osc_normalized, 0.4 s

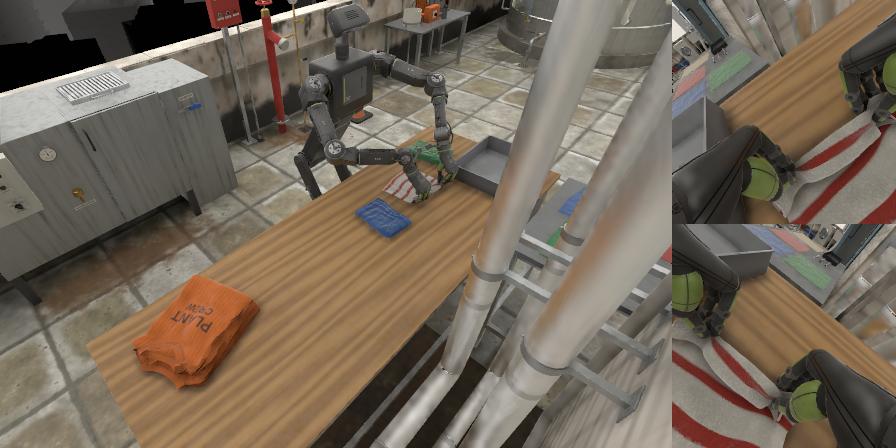R 593 -86 38, -15 10 -98, 98 15 -13, 4, tips 16 35 126, 25 53 126, 3 54 127, -13 49 123, -28 50 109. L 601 71 36, -15 -12 -98, -98 14 13, 0, tips 17 -38 124, 22 -52 126, 5 -50 125, -13 -48 122, -28 -49 109. Base. Camera 1288 -1254 1113, -54 49 -68, 70 71 -4

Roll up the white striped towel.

[-0.028, 0.000, 0.031, -0.004, -0.318, -0.001, 1.00, 0.000, 0.000, 0.000, 0.000, 0.000, 0.000, -0.002, -0.007, -0.001, 0.000, 0.000, 0.000, 0.000, 0.000, 0.000, -0.051, -0.002, 0.054, 0.002, -0.332, -0.001, 1.00, 0.000, 0.000, 0.000, 0.000, 0.000, 0.000, -0.001, 0.008, -0.001, 0.000, 0.000, 0.000, 0.000, 0.000, 0.000, 0.000, 0.000, 0.000]
